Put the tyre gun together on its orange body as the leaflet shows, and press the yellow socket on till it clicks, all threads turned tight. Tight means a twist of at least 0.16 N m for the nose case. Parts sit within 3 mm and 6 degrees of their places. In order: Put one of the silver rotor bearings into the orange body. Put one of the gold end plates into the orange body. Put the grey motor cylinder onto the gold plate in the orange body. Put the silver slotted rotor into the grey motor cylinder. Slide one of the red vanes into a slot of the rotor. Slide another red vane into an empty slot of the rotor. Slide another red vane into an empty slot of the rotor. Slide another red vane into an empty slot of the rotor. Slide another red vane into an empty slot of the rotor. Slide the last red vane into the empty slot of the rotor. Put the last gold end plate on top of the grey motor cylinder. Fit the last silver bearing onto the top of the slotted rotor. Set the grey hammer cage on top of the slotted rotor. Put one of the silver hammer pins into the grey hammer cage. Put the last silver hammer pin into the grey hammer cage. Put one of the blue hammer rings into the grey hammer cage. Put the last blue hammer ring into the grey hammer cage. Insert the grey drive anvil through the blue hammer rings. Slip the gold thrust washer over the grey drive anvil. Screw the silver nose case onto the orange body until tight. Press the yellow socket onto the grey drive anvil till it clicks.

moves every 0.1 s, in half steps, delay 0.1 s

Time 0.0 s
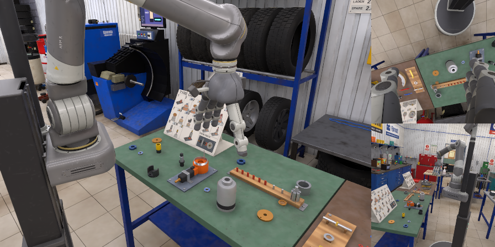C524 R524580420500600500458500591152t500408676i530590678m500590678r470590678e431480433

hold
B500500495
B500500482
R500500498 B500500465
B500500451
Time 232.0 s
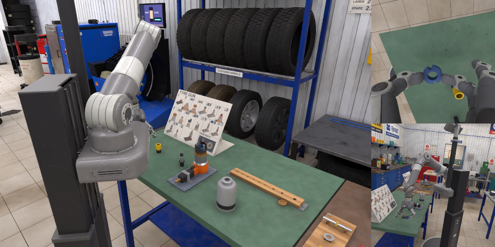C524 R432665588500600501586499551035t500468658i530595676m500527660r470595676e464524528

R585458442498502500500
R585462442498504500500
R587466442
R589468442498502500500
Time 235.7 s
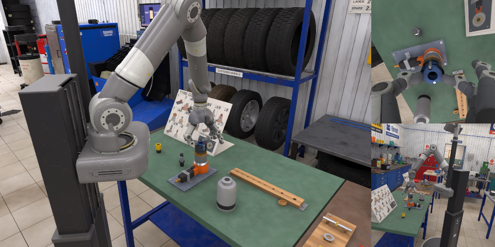C524 R517647531502600498589499545035t500468658i530595676m500527660r470595676e498499474

Rt500499500m500501500r500501500
Rt500498500m500502500r500501500
Rt500496500m500504500
Ri500513493m500505500r500513493
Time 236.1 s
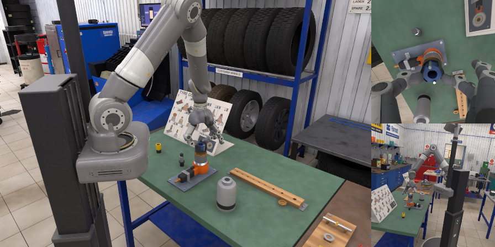C524 R517647531502600498589499545037t500467658i530595676m500528660r470596676e498500474

Rt500498500i500519489r500517490
Ri500519488r500516490
Ri500516489r500514490
R498492500i500511491r500513490
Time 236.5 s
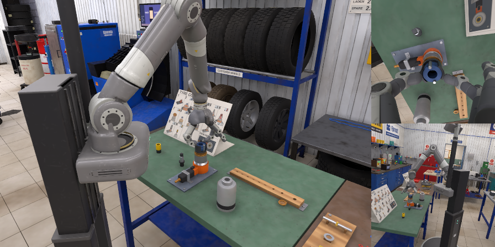C524 R517647531502600498589499545044t500465658i530614665m500533660r470612667e498500474

R498484500i500508494
R500478498r500506495
R500478498i500502498
R500486500
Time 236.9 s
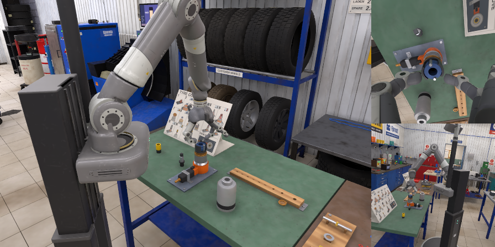C524 R517643531502600499589499545044t500465658i530625657m500533660r470624657e497498473

Ri500502498
Ri500503497
Ri500503497
Ri500505496
Rt500494507m500507507
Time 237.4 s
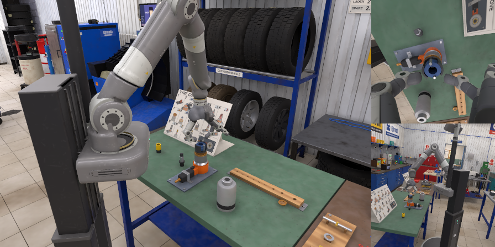C524 R517642531502600498589499545044t500465658i530621661m500533660r470625657e496497472

Rt500476518m500525517
Rt500459519i500503497m500544518
Rt500455511m500547509
Rm500530501
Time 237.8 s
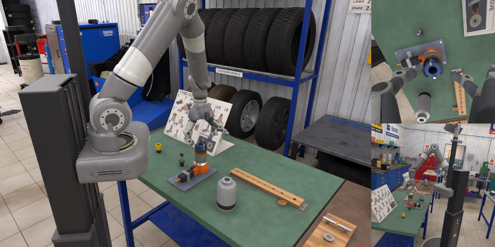C524 R517642531502600498589499545093t500443675i530624658m500559677r470625657e496497472

Rt500484498i500503497m500513498
Rt500491497m500504499
hold
Rt500501499i500502498m500496500
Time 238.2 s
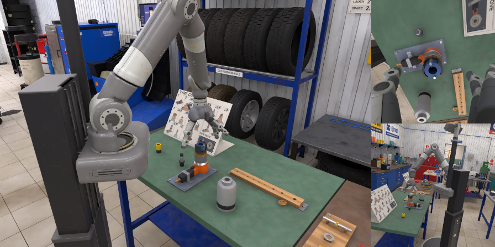C524 R517642531502600498589499545152t500411677i530622659m500590678r470625657e496497472

R500498500t500511499m500488500
R498494502t500512500m500488500
R494492504t500510500i500503497m500489500
R490494506t500507500m500489500
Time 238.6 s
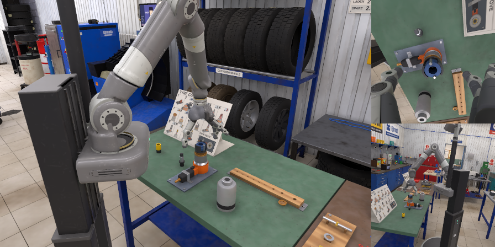C524 R517641532502600498589499545137t500419676i530621660m500579678r470625657e496497472

R486496507t500506500m500489500
R484498509t500506500m500489500
R483502511502500500500t500507500m500489500
R483504511t500507500m500489500
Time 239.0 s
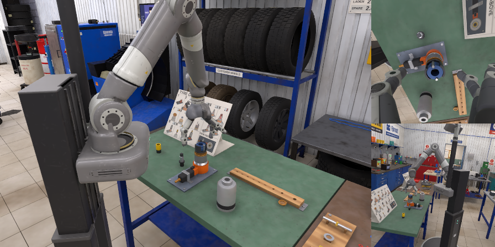C524 R514640533502600498589499545116t500426677i530621660m500566678r470625657e494496473

R484504509t500508499m500489500
R484504509t500508499m500488500
R484504509t500509500m500488500
R484506509t500509500m500488500
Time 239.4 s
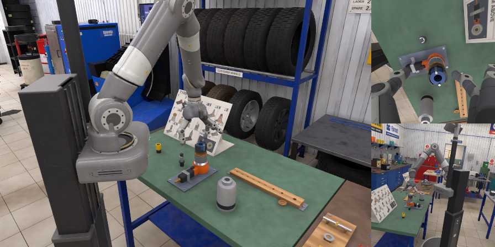C524 R510641536502600499589499545093t500435676i530621660m500552678r470625657e493496475

R486508509t500510500m500488500e504506506
R486508509t500510500m500488500e504506506
R486508509502500500500t500509500m500488500e500502510
R484508509t500511500m500489500e497502512
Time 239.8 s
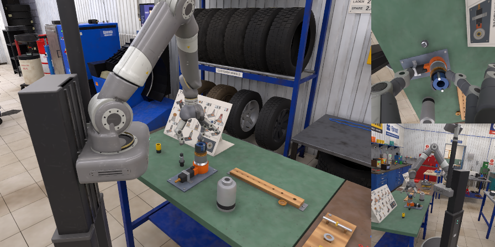C524 R507643538502600499589499545068t500446676i530621660m500538678r470625657e494497477

R484510507t500512500m500494500e497504512
R486510507t500512500m500496500e497504512
R486510509t500512500e499504512
R486510507t500513500e499504512
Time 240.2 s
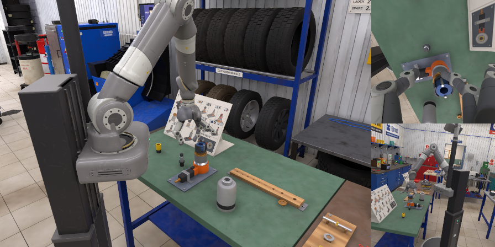C524 R503645540502600500589499545046t500458676i530621660m500528678r470625657e493498480

R488510507500500498500t500502499m500496499e497504514
R488512507t500504499i500501499m500492498r500497502
R486512507502500500500i500504496m500499500r500499500
R486512507t500506499i500503497m500497499r500499501
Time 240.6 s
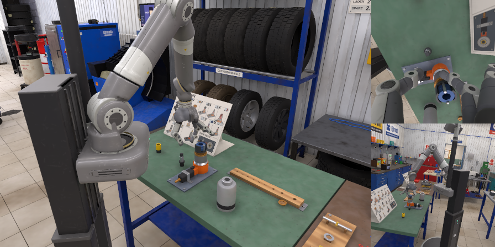C524 R500648542502600500589498545033t500466676i530621661m500523677r470624658e493499483

R488512507t500502500i500505496m500505501r500502498
R490514508t500503501i500503497
R490514506i500505496r500501499
R490514506i500505496
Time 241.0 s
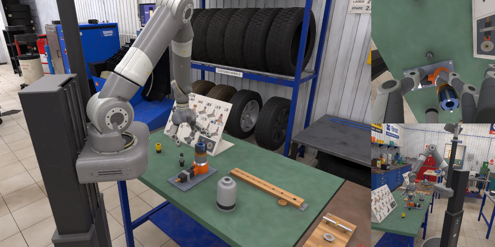C524 R497651543502600501589498545031t500470675i530621661m500525678r470624657e493501486

R490516506
R490516506502500498500i500502498
R492516504
R492516504
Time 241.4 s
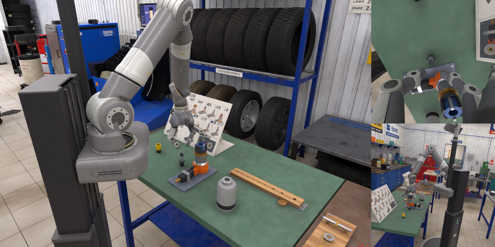C524 R495654545503600501589497545031t500472676i530625657m500526678r470625657e492502490

R494518504
R496520502
R498516502
R498512500
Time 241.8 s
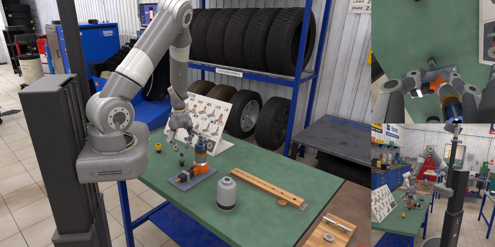C524 R494659546503600501589497545031t500472676i530624657m500526678r470625657e492505493

R500510500
R500506500
hold
hold
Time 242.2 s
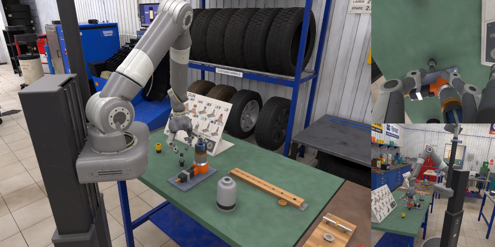C524 R494661546503600502589497545031t500472676i530624657m500526678r470625657e492506495

R500510498
R500520498
R500530500
R500536500
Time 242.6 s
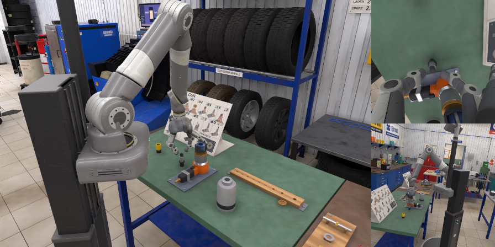C524 R494663545503600502589497545031t500472676i530624657m500526678r470625657e493507496

R500534500
R500526500
R498518500
R500512498
